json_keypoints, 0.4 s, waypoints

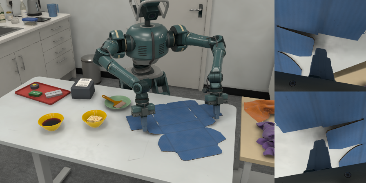R 651 -203 24, 31 0 -95, 0 100 0, 0. L 655 191 25, 31 -1 -95, 1 100 -1, 0. Base. Camera 1720 -516 811, -86 22 -46, 26 97 -2
{"right": {"points": [613.7, -203.2, 138.6, 650.7, -213.2, 24.4, 650.8, -193.2, 24.4]}, "left": {"points": [618.0, 192.8, 139.5, 655.2, 201.1, 25.3, 655.0, 181.1, 25.5]}, "base": [0.0, 0.0, 0.000]}

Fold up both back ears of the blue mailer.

{"right": {"points": [614.5, -190.5, 128.6, 651.6, -200.6, 14.6, 651.7, -180.6, 14.6]}, "left": {"points": [617.4, 179.4, 129.2, 654.7, 187.5, 15.0, 654.5, 167.5, 15.3]}}
